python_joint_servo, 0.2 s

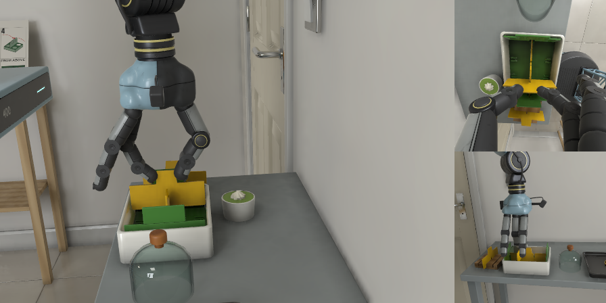R joints -1 24 -34 131 27 32 125, 475 -225 105, 0 1 -100, -100 -2 0, 25, tips 0 -25 176, 30 98 176, 0 22 178, -30 101 174. Torso joints 475. Camera 556 -986 384, 2 95 -32, 100 -4 -4
arm.servo_j([-0.018, 0.422, -0.593, 2.287, 0.466, 0.551, 2.178])
arm.gripper.move(0.025)
arm.move_thumb(0.000, -0.025, 0.176)
arm.move_index(0.030, 0.098, 0.176)
arm.move_middle(0.000, 0.022, 0.178)
arm.move_ring(-0.030, 0.101, 0.174)
torso.move(0.475)

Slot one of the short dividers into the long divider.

arm.servo_j([0.006, 0.446, -0.566, 2.292, 0.498, 0.522, 2.149])
arm.gripper.move(0.010)
arm.move_thumb(0.000, -0.016, 0.173)
arm.move_middle(0.000, 0.009, 0.173)
arm.move_ring(-0.030, 0.100, 0.174)
